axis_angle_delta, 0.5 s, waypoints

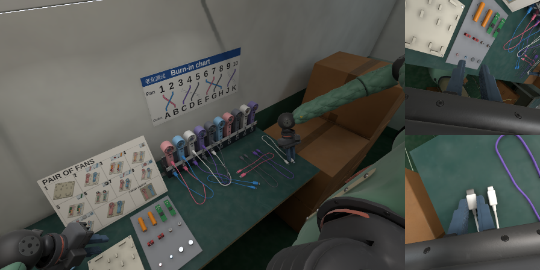R 466 -402 17, -46 11 -88, 23 97 0, 15. L 486 513 255, 14 -48 -87, 24 -83 50, 24. Base. Camera 122 372 842, 64 -40 -66, -57 -82 -5

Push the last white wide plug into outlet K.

right position: 0.0 -0.1 2.6; rotation: -0.95 -0.31 -0.06 0.1; gripper: 0.0
left position: 0.0 0.0 0.0; rotation: -0.55 -0.83 0.02 0.1
base: 0.0 0.0 0.0
